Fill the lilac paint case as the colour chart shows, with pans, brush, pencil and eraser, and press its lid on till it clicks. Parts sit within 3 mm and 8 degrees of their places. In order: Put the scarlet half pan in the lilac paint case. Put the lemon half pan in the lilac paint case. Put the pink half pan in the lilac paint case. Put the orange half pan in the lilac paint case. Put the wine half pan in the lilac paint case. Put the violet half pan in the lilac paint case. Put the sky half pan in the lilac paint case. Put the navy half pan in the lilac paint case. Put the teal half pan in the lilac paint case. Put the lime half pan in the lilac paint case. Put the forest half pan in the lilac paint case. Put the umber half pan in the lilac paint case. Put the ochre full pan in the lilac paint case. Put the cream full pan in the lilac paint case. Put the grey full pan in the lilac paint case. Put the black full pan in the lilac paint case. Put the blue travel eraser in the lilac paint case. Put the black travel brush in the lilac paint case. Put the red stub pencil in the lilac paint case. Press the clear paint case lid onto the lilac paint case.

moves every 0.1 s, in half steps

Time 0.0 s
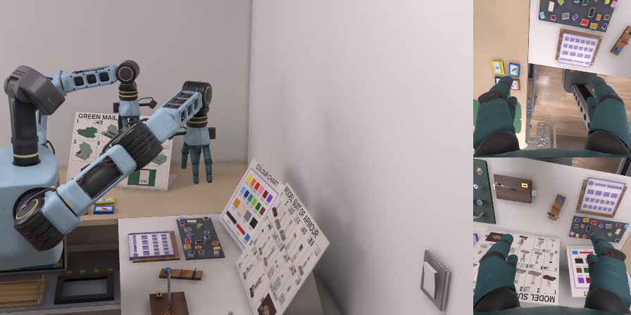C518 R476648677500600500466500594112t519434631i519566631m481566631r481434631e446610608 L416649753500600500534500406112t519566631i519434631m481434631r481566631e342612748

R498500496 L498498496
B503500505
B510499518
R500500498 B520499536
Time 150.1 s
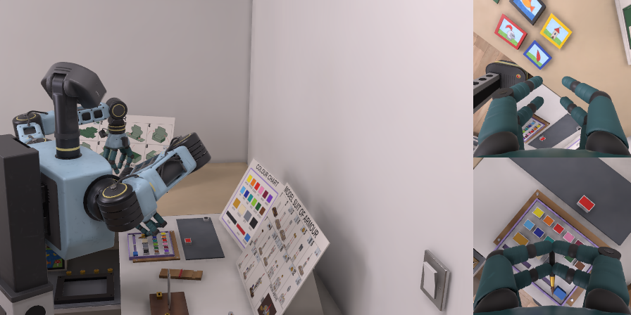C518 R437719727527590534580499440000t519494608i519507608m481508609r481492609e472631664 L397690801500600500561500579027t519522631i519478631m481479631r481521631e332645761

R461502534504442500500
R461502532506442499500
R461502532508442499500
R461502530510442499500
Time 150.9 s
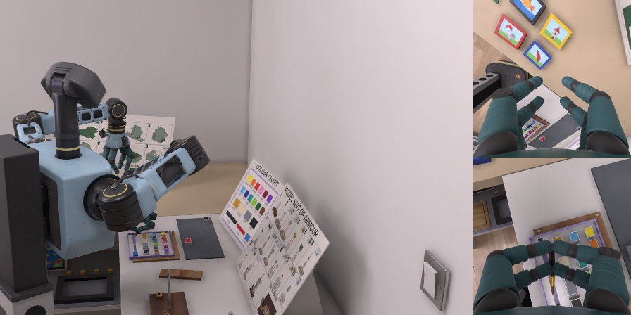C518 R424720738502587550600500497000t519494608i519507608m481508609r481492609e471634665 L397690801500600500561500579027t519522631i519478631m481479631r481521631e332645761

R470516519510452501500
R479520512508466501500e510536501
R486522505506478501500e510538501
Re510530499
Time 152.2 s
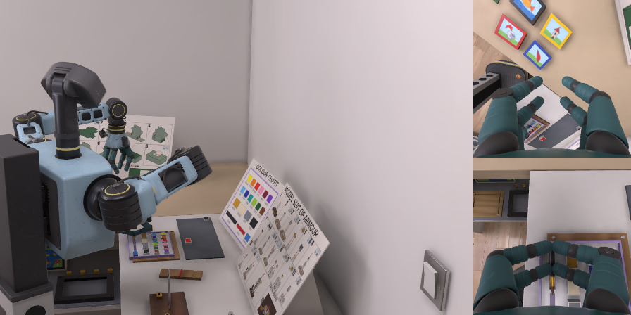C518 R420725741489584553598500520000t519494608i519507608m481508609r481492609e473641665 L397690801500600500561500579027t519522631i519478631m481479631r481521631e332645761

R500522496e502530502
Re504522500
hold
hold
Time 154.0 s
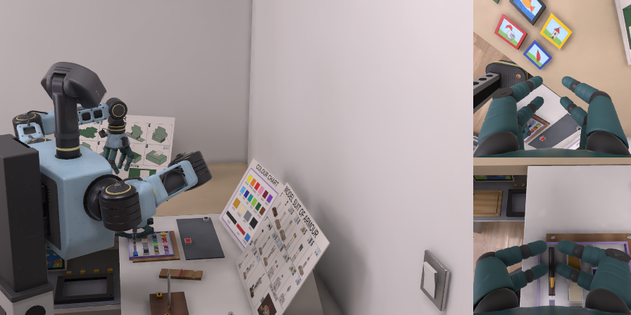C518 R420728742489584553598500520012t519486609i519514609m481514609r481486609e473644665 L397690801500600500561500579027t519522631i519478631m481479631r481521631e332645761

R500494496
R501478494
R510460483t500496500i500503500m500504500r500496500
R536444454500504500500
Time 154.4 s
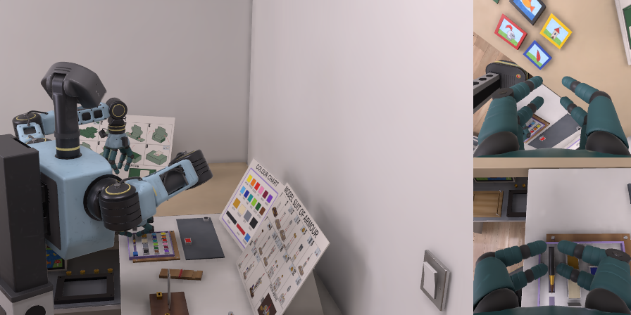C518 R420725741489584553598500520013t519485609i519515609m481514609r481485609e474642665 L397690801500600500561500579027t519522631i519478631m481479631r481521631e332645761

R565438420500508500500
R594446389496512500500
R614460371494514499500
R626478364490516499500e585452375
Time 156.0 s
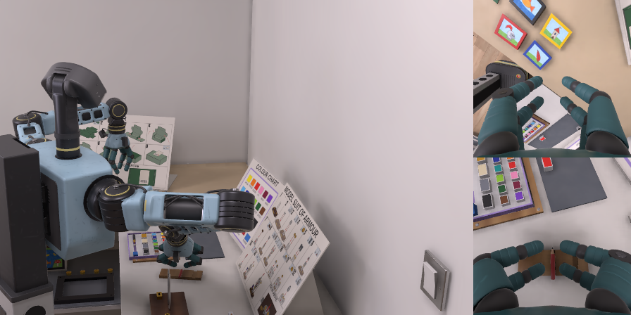C518 R465723684504583555600500493019t519482609i519517609m481518609r481482609e503645597 L397690801500600500561500579027t519522631i519478631m481479631r481521631e332645761

hold
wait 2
R502516500e502522496
R502530500e499536494 Le502502502
R502534498e501540492
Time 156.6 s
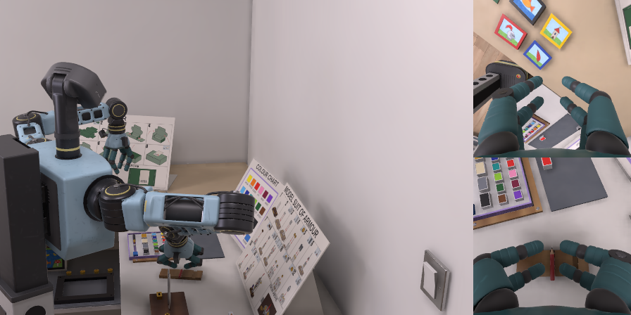C518 R465724684504583555600500493019t519482609i519517609m481517609r481482609e504647597 L397690801500600500561500579027t519522631i519478631m481479631r481521631e332645761

R502526498502498500500e497536492
hold
hold
hold
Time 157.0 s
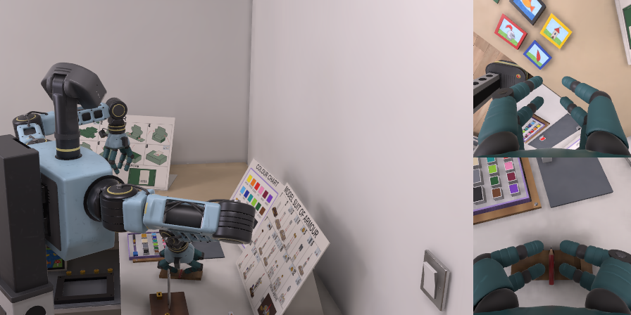C518 R465728684503583556600500494019t519482609i519517609m481517609r481482609e503651596 L397690801500600500561500579027t519522631i519478631m481479631r481521631e332645761

hold
Rr500500501
R500500498t500505500i500495500m500496500r500504500e499506494
Re498510496
Rt500505500i500495500m500496500r500504500
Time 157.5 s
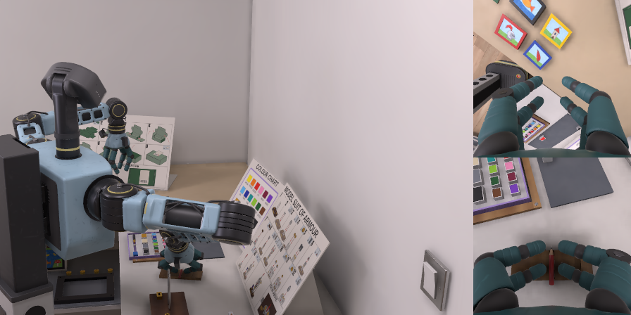C518 R465728685503583556600500494012t519486609i519514609m481515608r481485608e503652596 L397690801500600500561500579027t519522631i519478631m481479631r481521631e332645761

Rt500505500i500495500m500496500r500504500
Rt500505500i500495500m500496501r500504501
Rt500505500i500495500m500496501r500504501
Rt500505500i500495500m500496500r500504500
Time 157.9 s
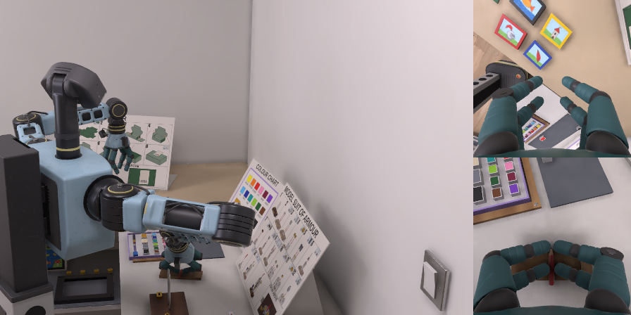C518 R465728685503583556600500494001t519492609i519509609m481511609r481489609e503652595 L397690801500600500561500579027t519522631i519478631m481479631r481521631e332645761

Rt500504500i500495500m500495500r500505500
Rt500503500m500495500r500505500
Rt500501499i500499499m500498500r500502500
Rt500502498i500497497m500499498r500502498
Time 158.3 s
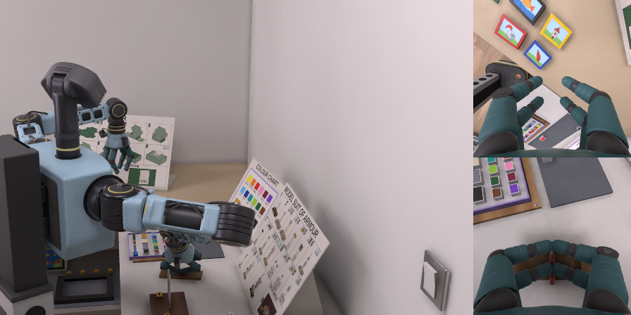C518 R465728684503583556600500494000t519494610i519507610m481507609r481493609e503652595 L397690801500600500561500579027t519522631i519478631m481479631r481521631e332645761

R500500498m500499498
Ri500497498
Rr500501499
Rt500501499
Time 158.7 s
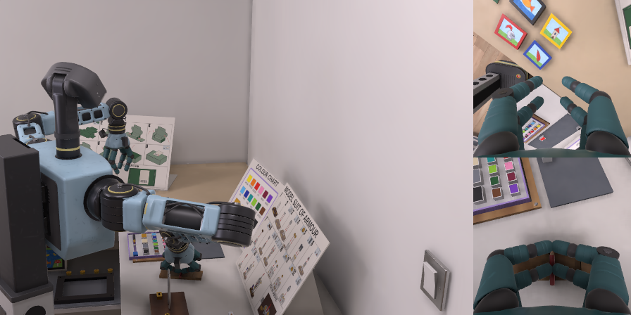C518 R465728685503583556600500494000t519494609i519506609m481507608r481493608e503652595 L397690801500600500561500579027t519522631i519478631m481479631r481521631e332645761

Ri500498498
R498496498
R498492498
R498488498
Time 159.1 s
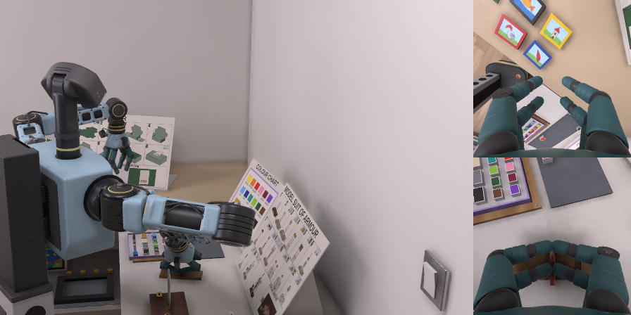C518 R465727685503583556600500494000t519494609i519507609m481507608r481493609e503652595 L397690801500600500561500579027t519522631i519478631m481479631r481521631e332645761

R500484498
R500480498t500501499
R500476500500502500500
R502464504498508500500
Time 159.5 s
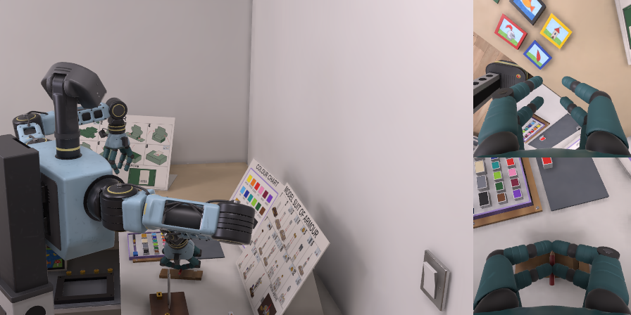C518 R465724685504583556600500494000t519494609i519507609m481507608r481493608e503651595 L397690801500600500561500579027t519522631i519478631m481479631r481521631e332645761

R503456512496516500500
R505458528492532503500i500499499
R506468542488546503500
R503480550486562503500e506490622
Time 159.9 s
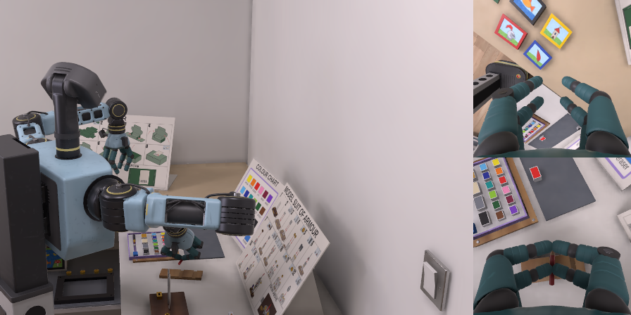C518 R466718689511585551597501477000t519494609i519507609m481507608r481493608e504648601 L397690801500600500561500579027t519522631i519478631m481479631r481521631e332645761

R497488551486572505500
R490492545488578505500
R483496538490580505500
R479496532490580505500
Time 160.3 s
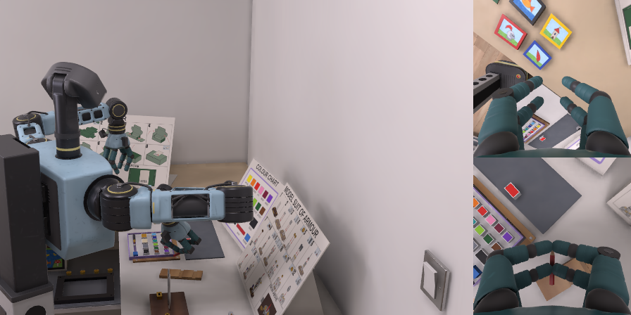C518 R466718696527589537581500441000t519494609i519507609m481507608r481493609e503649620 L397690801500600500561500579027t519522631i519478631m481479631r481521631e332645761

R474498527493582507500
R470498523495582507500
R468500519495582509500
R465500515495582509500
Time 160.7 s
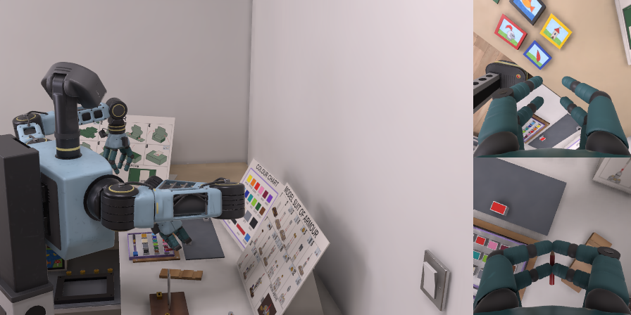C518 R462718699535591522553500415000t519494609i519507609m481507608r481493609e498653636 L397690801500600500561500579027t519522631i519478631m481479631r481521631e332645761

R463500514497582508500
R459500510499582508500
R457500510499580508500e459510560
R457500508501580508500e459492558
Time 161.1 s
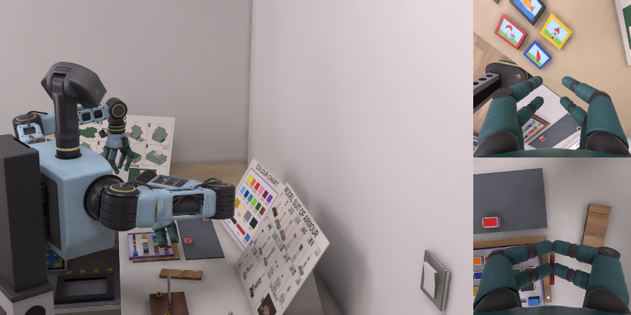C518 R456718701536593502506500400000t519494609i519507609m481507608r481493609e492657646 L397690801500600500561500579027t519522631i519478631m481479631r481521631e332645761

R455500508501580508500e459476556
R453500509503582508500e461484550
R451500509503582508500e464484544
R449500511503582506500e462488542
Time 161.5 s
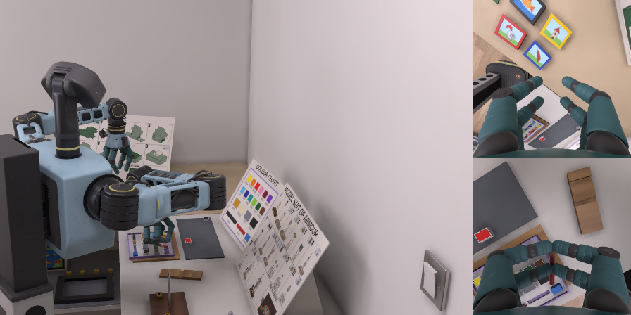C518 R448718702530595489464500407000t519494609i519507609m481507608r481493608e486655654 L397690801500600500561500579027t519522631i519478631m481479631r481521631e332645761

R449500513503580506500e463494538
R447502515502580504500e461506536
R445504515502580502500e459518534
R442504520500580500500
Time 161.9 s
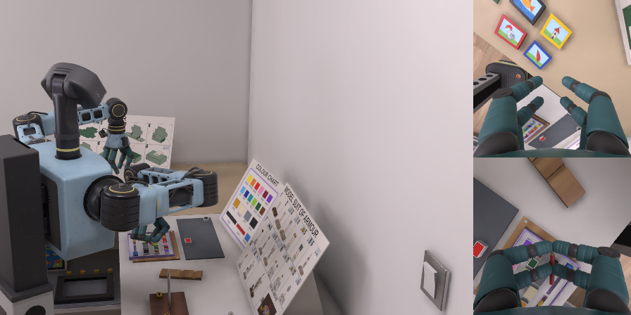C518 R440719705521595478428500430000t519494609i519507609m481507608r481493609e480655660 L397690801500600500561500579027t519522631i519478631m481479631r481521631e332645761

R440504524498578498500
R439506530491572495500
R441508534487566493500
R447514533485556493500
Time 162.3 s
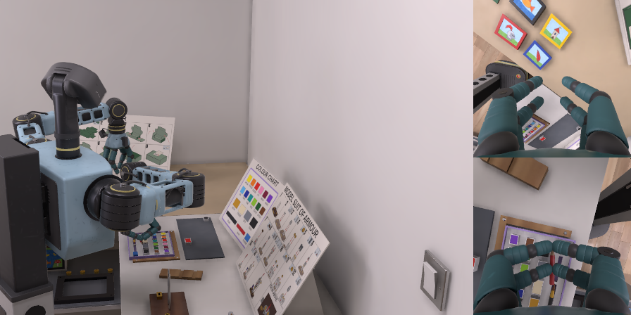C518 R431720709513593467407500462000t519494609i519507609m481507608r481493609e471658666 L397690801500600500561500579027t519522631i519478631m481479631r481521631e332645761

R456518528487546495500
R470522519492530497500
R483522510496518498500
R492516503
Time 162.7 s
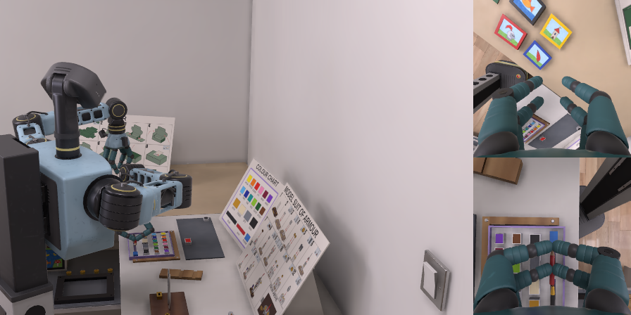C518 R426723713509591460402500479000t519494609i519507609m481507608r481493609e462661670 L397690801500600500561500579027t519522631i519478631m481479631r481521631e332645761

hold
hold
hold
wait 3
R498514498
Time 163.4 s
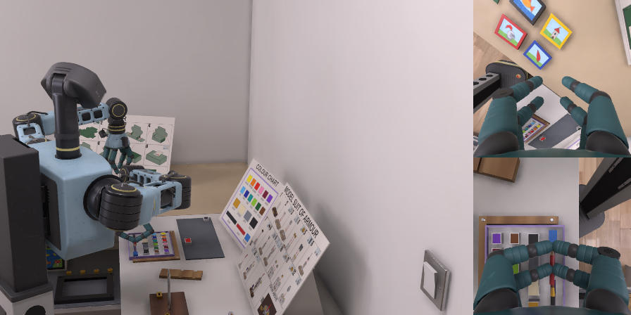C518 R426724713509591460402500479000t519494609i519507609m481507608r481493609e461661670 L397690801500600500561500579027t519522631i519478631m481479631r481521631e332645761

R498528498
R498534496
R498528496
R500516498
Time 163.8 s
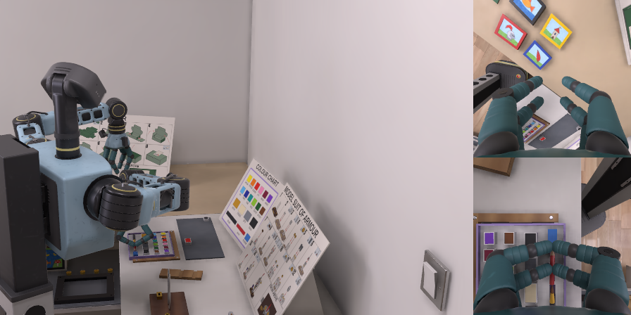C518 R426728713509591460402500479000t519494609i519507609m481507608r481493609e460663670 L397690801500600500561500579027t519522631i519478631m481479631r481521631e332645761

hold
Rt500498500i500500499m500501500r500499500
Rt500494500i500505500m500504500r500496500
Rt500492501i500508501m500506501r500494501
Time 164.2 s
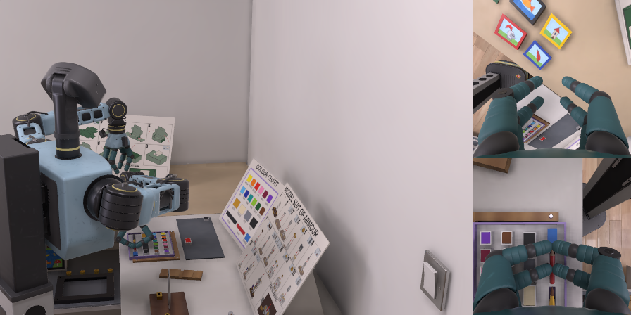C518 R426729713509591460402500479000t519492609i519508609m481508608r481492608e460664671 L397690801500600500561500579027t519522631i519478631m481479631r481521631e332645761

Ri500507501m500506501r500494501
Rt500497500i500504500
R500496498r500497501
R498484498m500502501r500497501
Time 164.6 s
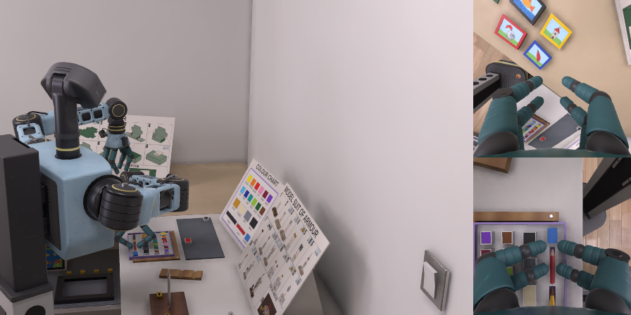C518 R426729713509591460402500479012t519486609i519514609m481513609r481487609e460664670 L397690801500600500561500579027t519522631i519478631m481479631r481521631e332645761

R498468500504500502500
R498448498514500503500m500501500r500499500
R500434496525500506500r500501500
R501436494529500505500
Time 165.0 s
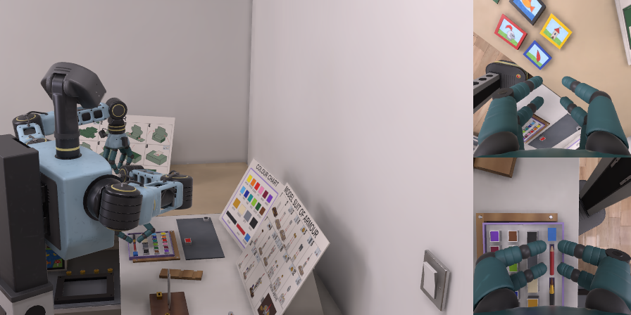C518 R425723714508594465402500479013t519486609i519515609m481515609r481485610e464660670 L397690801500600500561500579027t519522631i519478631m481479631r481521631e332645761

R501448494525500506500m500499500
R500466496516500504500
hold
hold
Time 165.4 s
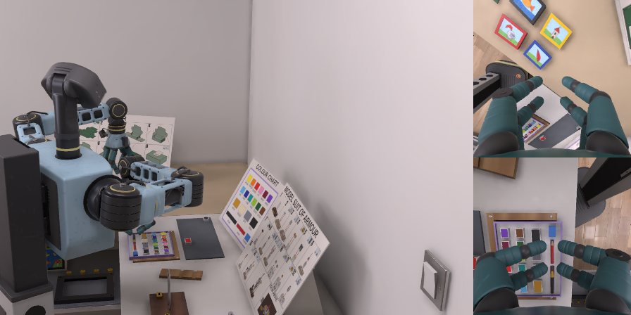C518 R425716714505597476402500479013t519486609i519515609m481514609r481486609e470657667 L397690801500600500561500579027t519522631i519478631m481479631r481521631e332645761

hold
hold
Rm500501500
Rt500495507i500505507m500506507r500494507
Rt500480519i500521519m500522519r500479519
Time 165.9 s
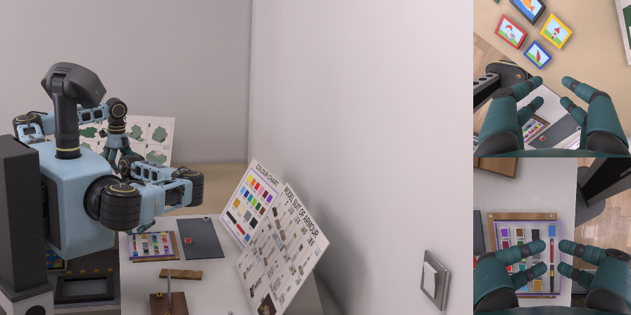C518 R425716714505597476402500479018t519483614i519517613m481517613r481483613e470657667 L397690801500600500561500579027t519522631i519478631m481479631r481521631e332645761

Rt500462522i500540522m500540522r500460522
Rt500456513i500541515m500541515r500459515
Ri500533505m500533505r500466505
Rt500485499r500481499
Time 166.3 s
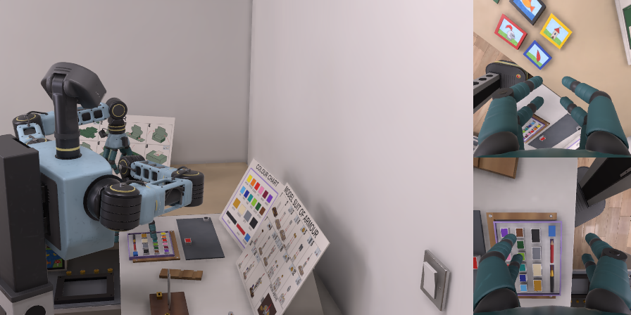C518 R425716714505597476402500479108t519437631i519561632m481561632r481439633e470657667 L397690801500600500561500579027t519522631i519478631m481479631r481521631e332645761

hold
Rm500503499
R502498496t500506500i500495500m500495500r500505500
R511488487500504500500t500512500i500488500m500489500r500512500
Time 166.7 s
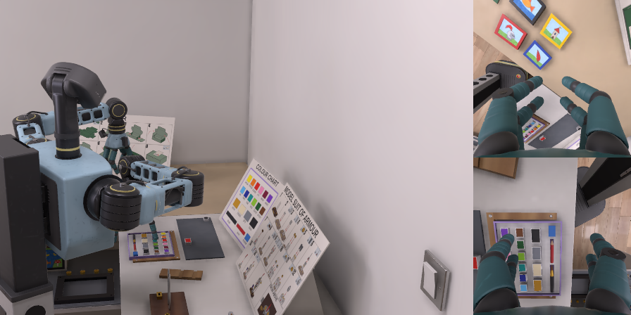C518 R425716714505597476402500479108t519438632i519563632m481563632r481437632e470657667 L397690801500600500561500579027t519522631i519478631m481479631r481521631e332645761

R523474472500508500500t500511500m500489500
R549462441502518500500t500511499i500490499m500490499r500510499
R576456410502526500500t500511499i500490499m500490499r500510499e597478424
R598454384502534500500t500511500i500489500m500490500r500511500e617466395
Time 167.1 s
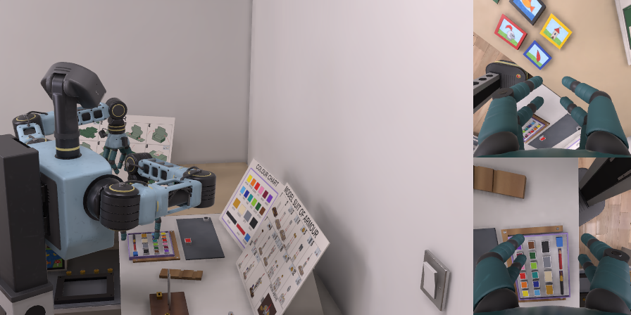C518 R433711705503597477401500488080t519453631i519549631m481549631r481451631e479655661 L397690801500600500561500579027t519522631i519478631m481479631r481521631e332645761

R610454369500536500500t500513500i500488500m500488500r500512500e618460372
R613456361500538500500t500513500i500488500m500488500r500512500e609466353 Le504500502
R613458359500536500500t500512500i500488500m500489500r500511500
R613460359498536500500t500512500i500488500m500488500r500512500
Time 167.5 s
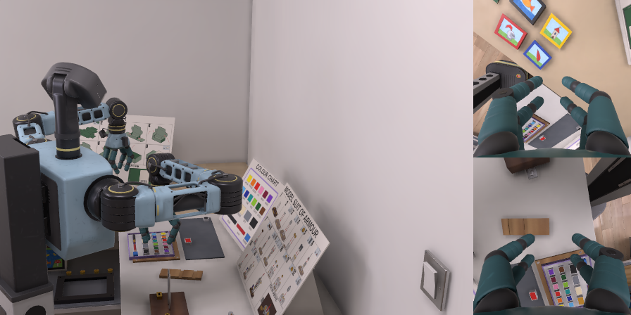C518 R450704685498598479400500508051t519468631i519535631m481536631r481464631e497650640 L397690801500600500561500579027t519522631i519478631m481479631r481521631e332645761

R613464357498534500500t500512500i500488500m500488500r500512500
R613468355498532500500t500511500i500488500m500488500r500512500
R611470353498532500500t500505500i500489500m500488500r500512500
R611472353498530498500t500503500i500494500m500494500r500506500
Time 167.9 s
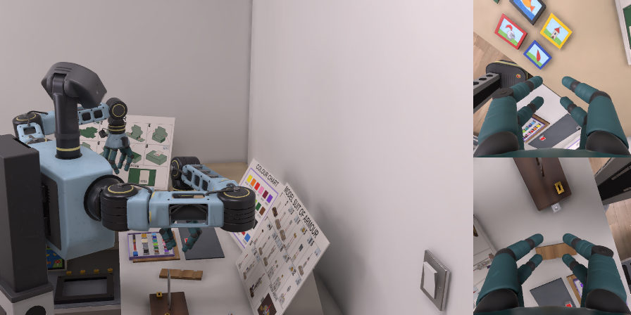C518 R467699664494598480403499525026t519480631i519522631m481523631r481478631e504648610 L397690801500600500561500579027t519522631i519478631m481479631r481521631e332645761

R610474351498528498500i500498500
R610476351498526498500t500505499i500495498m500495498r500505498
R610480351498526498500t500501500i500499500m500499500r500501500
R608482351498526498500i500499500m500498500r500501500
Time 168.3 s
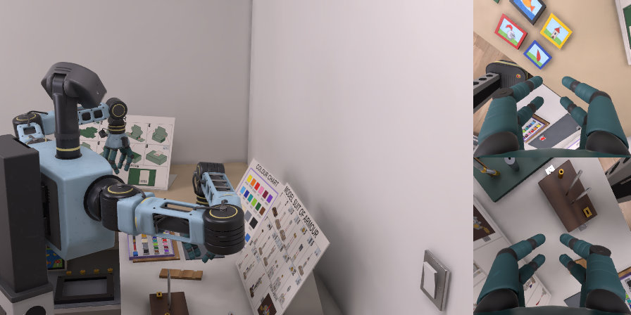C518 R484696642492598482408499538020t519482631i519519631m481520631r481481631e498647579 L397690801500600500561500579027t519522631i519478631m481479631r481521631e332645761

R608482349498524498500
R608484349498524498500t500499500
R610484349498524498500
R610484349498524498500
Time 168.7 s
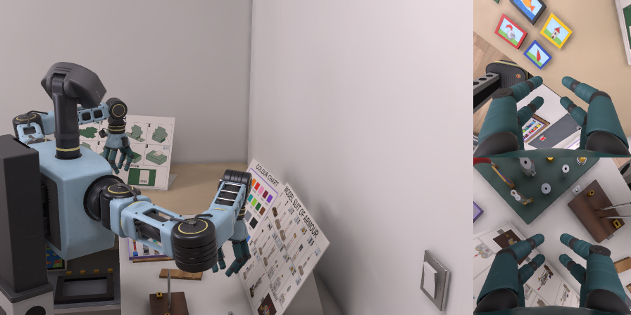C518 R501694620490598483413499550022t519481631i519520631m481519631r481480631e483648559 L397690801500600500561500579027t519522631i519478631m481479631r481521631e332645761

R610486349500524498500
R612488349500526498500e446502457
R612494351500528496500e459504470
R615500353502532496500e476504484
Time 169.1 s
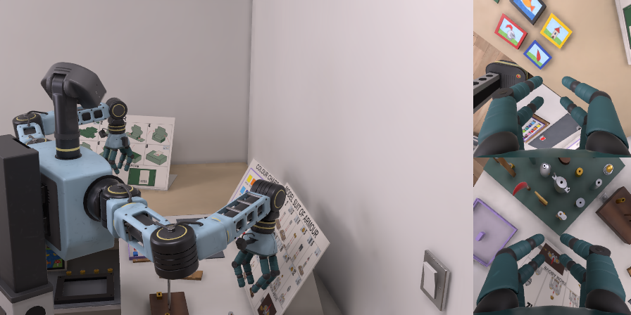C518 R518692598487598486421499561022t519481631i519520631m481519631r481480631e474648551 L397690801500600500561500579027t519522631i519478631m481479631r481521631e332645761

R617506356501536494500e491502495
R620518364503542492500e508502503
R620532372505548489500
R624554388506560483500
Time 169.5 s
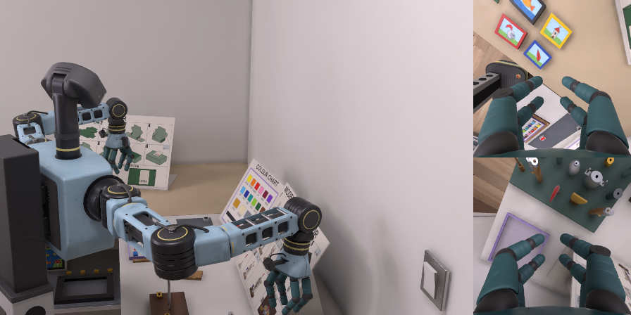C518 R537695578487599492437498577022t519481631i519520631m481519631r481480631e474648551 L397690801500600500561500579027t519522631i519478631m481479631r481521631e332645761

R622578406508570479500
R614600427506574477500
R601612444506570477500
R573604461502552480500
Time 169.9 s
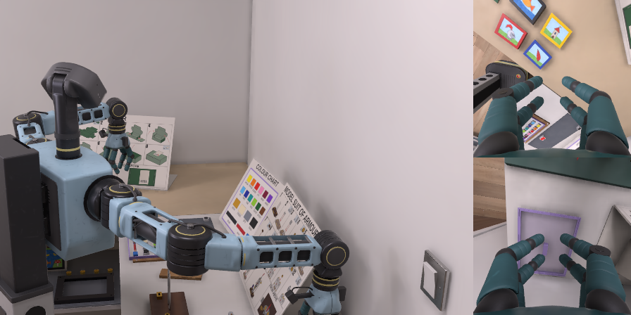C518 R554710567494600500469498595022t519481631i519520631m481519631r481480631e481649556 L397690800500600500561500579027t519522631i519478631m481479631r481521631e332645761

R546586476500534484500
R521556486
hold
R502512498
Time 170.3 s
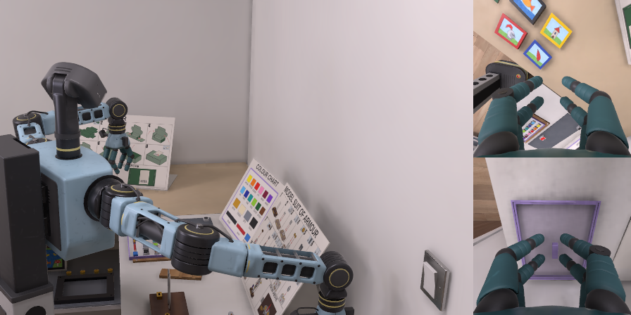C518 R558719565500600500479500598022t519481631i519520631m481519631r481480631e483650559 L397690800500600500561500579027t519522631i519478631m481479631r481521631e332645761

hold
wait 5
R498498500
R496498502
hold
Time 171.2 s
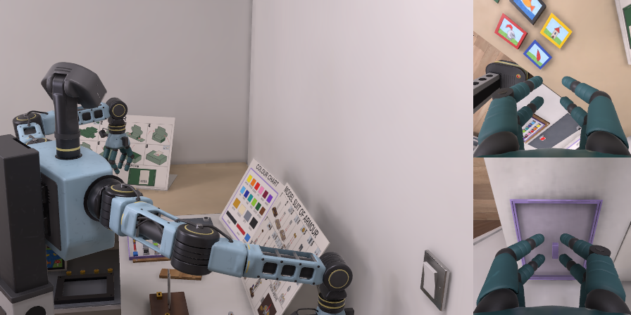C518 R559719565500600500479500598022t519481631i519520631m481519631r481480631e483650558 L397690801500600500561500579027t519522631i519478631m481479631r481521631e332645761

hold
R498498500
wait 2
R496512504500502500500
R495524509
